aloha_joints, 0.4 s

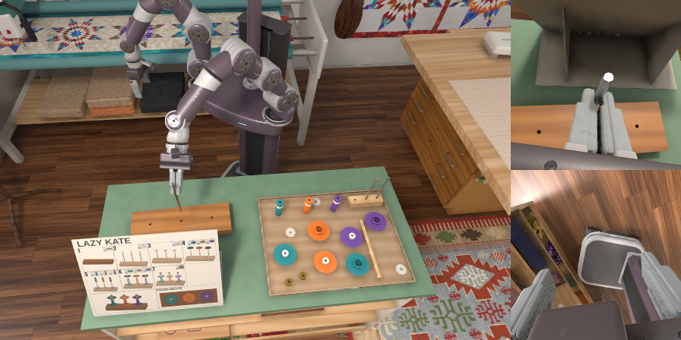R joints 58 -5 26 121 0 37 10, 205 -419 1030, 0 0 -100, -93 -38 0, 94. L joints -23 32 -1 97 -62 36 -83, 600 92 1108, 63 31 -71, 45 -89 1, 7. Torso joints 732. Base. Camera 993 588 2021, -53 -28 -80, -50 87 2
[-0.393, 0.559, -0.014, 1.690, -1.089, 0.636, -1.456, 0.07, 1.008, -0.083, 0.462, 2.110, -0.005, 0.649, 0.180, 1.00, 0.732, 0.000, 0.000, 0.000]

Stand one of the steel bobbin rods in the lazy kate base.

[-0.524, 0.754, -0.059, 1.440, -0.980, 0.659, -1.612, 0.00, 1.008, -0.082, 0.462, 2.109, -0.004, 0.651, 0.179, 1.00, 0.732, 0.000, 0.000, -0.001]
